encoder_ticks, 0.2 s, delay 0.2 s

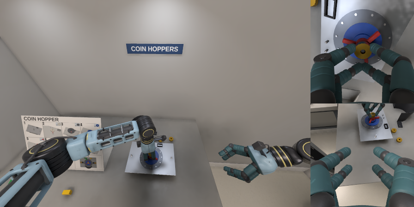R joints -46 41 52 131 112 -89 21, 287 -304 226, 20 76 -62, 97 -26 0, 38, tips 19 -27 131, 19 27 131, -19 27 131, -19 -27 131. L joints 66 16 -85 93 67 -89 83, 420 -9 96, 0 0 -100, -99 -12 0, 20, tips 20 19 130, 19 -17 130, -19 -5 125, -19 5 125. Torso joints 811. Base. Camera 139 -16 663, 77 -8 -63, -11 -99 0
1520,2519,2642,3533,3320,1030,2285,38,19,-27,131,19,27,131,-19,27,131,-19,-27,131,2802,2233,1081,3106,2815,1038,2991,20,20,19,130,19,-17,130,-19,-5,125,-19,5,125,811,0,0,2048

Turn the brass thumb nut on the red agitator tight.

1520,2520,2640,3539,3318,1034,2291,37,19,-26,131,19,27,131,-19,28,131,-19,-28,130,2819,2240,1066,3096,2831,1051,2760,2,18,-6,118,19,18,109,-19,15,112,-19,-15,112,811,0,0,2048
